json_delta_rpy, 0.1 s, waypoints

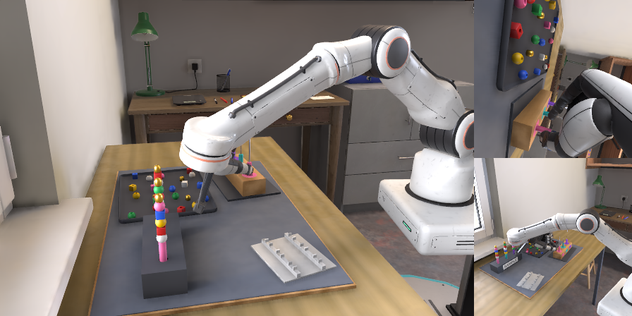R 601 73 87, -62 -62 -47, 69 -73 5, 12, tips 21 43 177, 22 90 178, 9 62 105, -14 57 93, -31 56 84. Base. Camera 623 981 427, -2 -94 -33, -100 2 0

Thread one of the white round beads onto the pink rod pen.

{"arm": {"position": {"x": 6.6, "y": 6.4, "z": 4.8}, "rotation": {"roll": -0.1, "pitch": 0.1, "yaw": 0.0}, "thumb": {"thumb_x": 0.1, "thumb_y": -0.6, "thumb_z": 0.0}, "index": {"index_x": -0.7, "index_y": 0.0, "index_z": 0.0}, "middle": {"middle_x": -0.5, "middle_y": -0.7, "middle_z": 1.1}, "ring": {"ring_x": 0.0, "ring_y": 0.0, "ring_z": -0.4}, "little": {"little_x": 0.2, "little_y": -1.0, "little_z": 0.7}}, "base": {"forward": -0.5, "left": 0.0, "turn_left": 0.0}}
